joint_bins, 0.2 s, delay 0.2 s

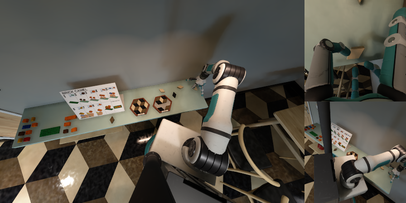R joints -2 70 66 0 44 34, 711 24 44, -1 0 -100, 85 -53 -1, 48, tips 0 -32 133, 112 -36 130, 19 26 133, -19 26 133, -113 -37 129. Torso joints 864. Base. Camera -1 211 937, 38 16 -91, 40 -92 0

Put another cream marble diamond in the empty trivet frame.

128 132 125 128 127 128 78 128 128 128 128 128 128 128 128 128 128 128 128 128 128 128 128 128 128 128
